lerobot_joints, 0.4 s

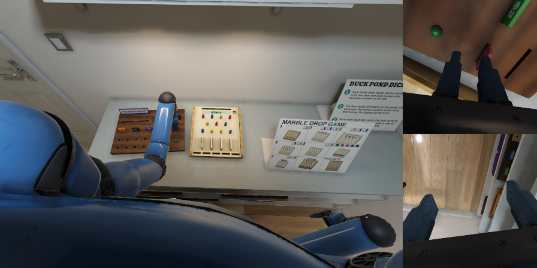R joints 55 -12 123 0 -112 0, 235 -438 127, 0 0 -100, 82 58 0, 94. L joints 13 17 81 0 -99 -65, 530 318 84, 0 -1 -100, 79 61 -1, 26. Torso joints 767. Base. Camera 94 20 876, 48 15 -87, 30 -95 0
{"right_j1.pos": 55.2, "right_j2.pos": -11.7, "right_j3.pos": 123.3, "right_j4.pos": 0.2, "right_j5.pos": -111.6, "right_j6.pos": -0.4, "right_grip.pos": 100, "left_j1.pos": 12.9, "left_j2.pos": 17.3, "left_j3.pos": 81.5, "left_j4.pos": 0.3, "left_j5.pos": -99.0, "left_j6.pos": -65.4, "left_grip.pos": 27, "t1.pos": 766.9, "forward.pos": 0.0, "left.pos": 0.0, "turn_left.pos": 0.0}

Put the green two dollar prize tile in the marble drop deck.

{"right_j1.pos": 55.2, "right_j2.pos": -11.7, "right_j3.pos": 123.2, "right_j4.pos": 0.1, "right_j5.pos": -111.6, "right_j6.pos": -0.4, "right_grip.pos": 100, "left_j1.pos": 21.5, "left_j2.pos": 20.6, "left_j3.pos": 75.2, "left_j4.pos": 0.0, "left_j5.pos": -95.8, "left_j6.pos": -88.6, "left_grip.pos": 27, "t1.pos": 766.9, "forward.pos": -0.1, "left.pos": 0.0, "turn_left.pos": 0.0}
